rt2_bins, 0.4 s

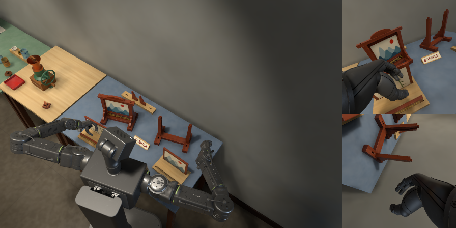R 480 -389 1032, 56 -52 -65, 68 73 0, 31, tips 12 17 104, 20 61 105, 5 61 105, -8 34 56, -18 32 50. L 365 344 968, -7 -40 -91, -98 18 0, 30, tips 13 -18 105, 20 -60 106, 5 -61 105, -9 -34 55, -18 -32 50. Base. Camera -416 -392 2523, 57 17 -81, 33 -94 4

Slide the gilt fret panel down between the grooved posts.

0 128 128 128 128 128 128 157 128 128 128 128 128 128 128 128 128 128 128 128 128 128 128 127 152 77 137 128 126 160 128 128 128 128 128 128 128 128 128 128 128 128 128 128 128 128 128 128
